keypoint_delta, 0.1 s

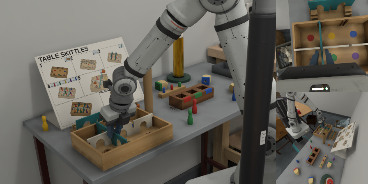R -112 572 1056, -23 93 30, 79 0 62, 22. Camera 641, -2 38 93, 100 5 0

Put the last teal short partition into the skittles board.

R499475512497499494494499498
